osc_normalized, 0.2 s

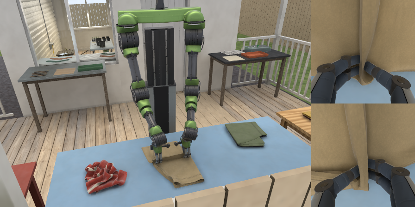R 450 -75 825, 0 0 -100, 99 17 0, 2, tips 0 -9 142, 12 10 144, -12 10 145. L 414 119 824, 1 -1 -100, -99 -17 -1, 2, tips 0 8 143, 12 -11 145, -12 -10 145. Base. Camera 1624 -131 1857, -89 4 -45, 7 100 -4

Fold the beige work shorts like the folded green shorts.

[0.000, 0.000, -0.004, 0.000, 0.000, 0.000, 1.00, 0.000, 0.000, 0.000, 0.000, 0.000, 0.000, 0.000, 0.000, 0.000, 0.000, -0.001, -0.006, 0.000, 0.000, 0.000, 1.00, 0.000, 0.000, 0.000, 0.000, 0.000, 0.000, 0.000, 0.000, 0.000, 0.000, 0.000, 0.000]
